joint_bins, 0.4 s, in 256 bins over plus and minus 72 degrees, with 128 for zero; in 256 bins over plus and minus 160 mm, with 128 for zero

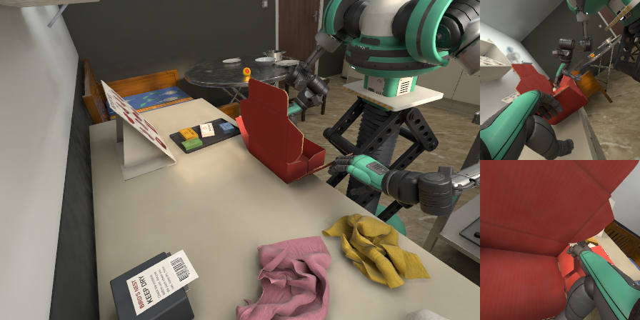R joints 33 27 -70 122 -9 -100 89, 388 -25 853, 16 5 -99, 94 -31 14, 96, tips 15 -36 106, 21 130 107, 4 132 107, -13 131 104, -31 125 83. L joints -20 49 16 99 124 -79 -94, 329 296 868, 13 -56 -82, -18 80 -57, 52, tips 15 -13 125, 21 -81 126, 4 -81 125, -12 -81 122, -27 -83 109. Torso joints 288. Base. Camera 717 743 1298, -18 -82 -54, -96 26 -8

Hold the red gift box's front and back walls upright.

128 128 128 128 128 128 128 255 128 128 127 128 128 128 128 128 128 128 128 128 128 128 128 133 129 121 147 123 142 145 165 128 132 128 128 124 128 128 124 128 128 124 128 128 125 128 128 128 128 128
